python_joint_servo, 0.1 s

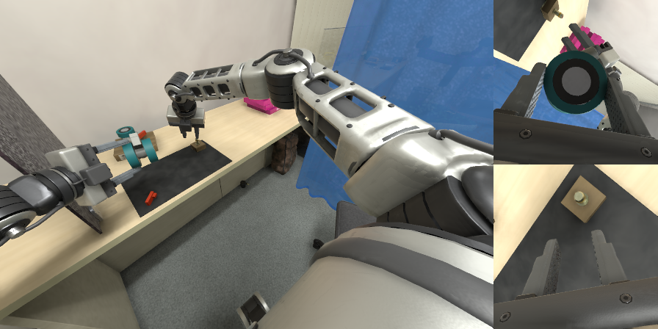R joints 99 22 -113 58 -91 62 -110, 665 -200 110, 40 -8 -91, -49 -86 -14, 34. L joints 70 42 -79 109 -140 23 -38, 531 -4 184, 59 -76 -28, 38 -4 93, 61. Torso joints 319. Base. Camera 107 -50 439, 60 -44 -67, -59 -80 0
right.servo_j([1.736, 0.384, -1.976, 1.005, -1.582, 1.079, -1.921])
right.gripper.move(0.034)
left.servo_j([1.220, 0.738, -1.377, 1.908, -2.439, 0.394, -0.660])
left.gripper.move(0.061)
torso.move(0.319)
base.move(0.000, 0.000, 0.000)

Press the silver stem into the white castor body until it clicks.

right.servo_j([1.686, 0.283, -2.032, 0.847, -1.653, 1.076, -1.951])
left.servo_j([1.292, 0.746, -1.436, 1.929, -2.439, 0.411, -0.757])
left.gripper.move(0.051)
